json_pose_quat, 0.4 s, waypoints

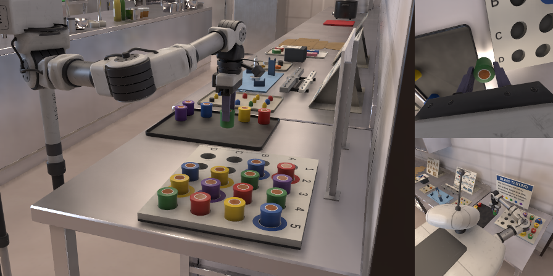R 687 188 108, 0 0 -100, 2 -100 0, 42. Base. Camera 1018 -999 487, -29 89 -34, 95 32 2
{"arm": {"position": [0.687, 0.188, 0.108], "rotation": [0.001, -1.000, -0.011, 0.002], "gripper": 0.042}, "base": [0.000, 0.000, 0.000]}

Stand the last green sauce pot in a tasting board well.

{"arm": {"position": [0.735, 0.032, 0.103], "gripper": 0.032}}
